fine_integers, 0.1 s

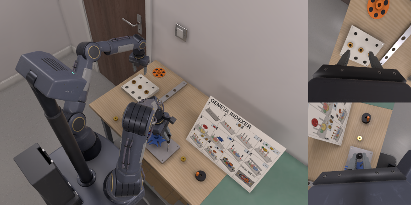R 379 -131 168, 15 -38 -91, -94 -34 -1, 17. L 599 322 142, 1 0 -100, 39 -92 0, 58. Base. Camera -132 -559 1292, 43 44 -79, 72 -69 0
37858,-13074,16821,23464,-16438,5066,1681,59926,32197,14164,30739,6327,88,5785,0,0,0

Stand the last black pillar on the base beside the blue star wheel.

37802,-13120,15981,23473,-16441,5080,1,59938,32208,14146,30741,6326,84,5785,1,-7,-1
